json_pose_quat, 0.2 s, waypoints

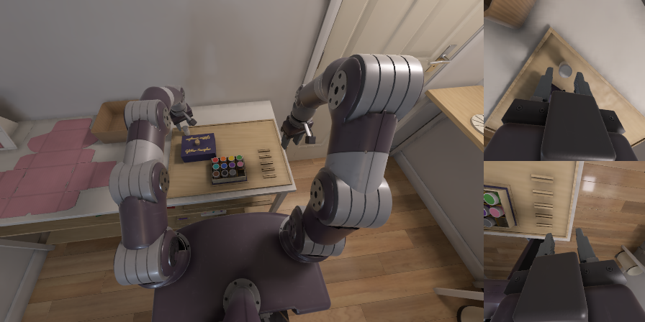R 404 -256 180, 1 1 -100, 28 -96 0, 44. L 648 194 84, 21 12 -97, 49 -87 0, 44. Base. Camera 10 -9 746, 51 -7 -86, -13 -99 0
{"right": {"position": [0.404, -0.256, 0.180], "rotation": [0.002, -0.990, -0.139, -0.005], "gripper": 0.044}, "left": {"position": [0.648, 0.194, 0.084], "rotation": [0.029, -0.960, -0.253, -0.118], "gripper": 0.044}, "base": [0.000, 0.000, 0.000]}

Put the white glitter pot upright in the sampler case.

{"right": {"rotation": [0.002, -0.990, -0.138, -0.005]}, "left": {"position": [0.648, 0.191, 0.068]}}
